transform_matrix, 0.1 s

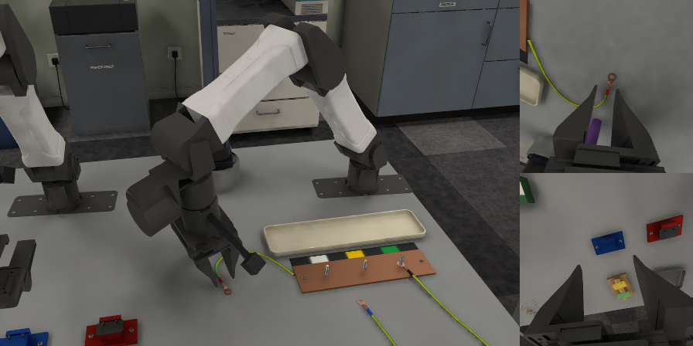R 399 -296 115, -4 2 -100, -3 100 2, 75. L 314 -3 19, -17 10 -98, 39 -91 -16, 27. Camera 907 -19 594, -84 10 -54, 12 99 1
right matrix: -0.999 -0.029 -0.035 0.399 -0.030 0.999 0.016 -0.296 0.035 0.017 -0.999 0.115; gripper: 0.075
left matrix: 0.908 0.386 -0.166 0.314 0.405 -0.909 0.103 -0.003 -0.111 -0.161 -0.981 0.019; gripper: 0.027

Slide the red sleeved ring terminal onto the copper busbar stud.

left matrix: 0.907 0.385 -0.169 0.313 0.405 -0.908 0.108 -0.002 -0.112 -0.166 -0.980 0.016
